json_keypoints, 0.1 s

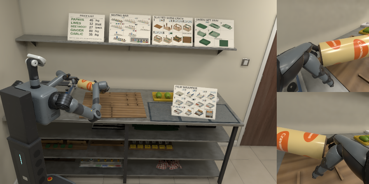R 724 -122 163, 16 50 -85, 99 -12 12, 65, tips 17 -13 122, 28 94 127, 6 44 75, -13 40 67. L 720 166 163, 14 -51 -85, -99 -11 -9, 73, tips 17 13 122, 29 -107 123, 6 -44 75, -13 -40 67. Base. Camera -969 -1206 1131, 83 34 -43, 40 -91 6
{"right": {"points": [704.7, -182.9, 264.6, 682.1, -117.4, 157.7, 766.3, -127.5, 167.9], "thumb": [16.7, -12.8, 121.9], "index": [27.9, 94.4, 126.6], "middle": [5.6, 43.9, 75.3], "ring": [-13.1, 40.4, 66.7]}, "left": {"points": [702.8, 226.8, 265.1, 673.8, 160.4, 158.8, 765.3, 171.0, 167.5], "thumb": [17.2, 13.4, 121.7], "index": [29.2, -107.1, 123.0], "middle": [5.6, -44.1, 75.4], "ring": [-13.1, -40.0, 66.6]}, "base": [0.0, 0.0, 0.000]}

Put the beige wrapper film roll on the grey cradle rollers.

{"right": {"points": [703.0, -179.7, 268.5, 680.2, -114.9, 160.9, 765.9, -124.4, 172.2], "thumb": [16.7, -12.2, 121.7], "index": [27.9, 97.7, 125.5], "middle": [5.6, 43.9, 75.2], "ring": [-13.0, 40.6, 66.6]}, "left": {"points": [701.0, 223.7, 268.2, 672.2, 158.4, 161.1, 764.2, 168.1, 170.9], "thumb": [17.3, 13.4, 121.9], "index": [30.2, -111.7, 120.7], "middle": [5.6, -44.1, 75.3], "ring": [-13.2, -40.0, 66.7]}, "base": [0.0, 0.0, 0.013]}
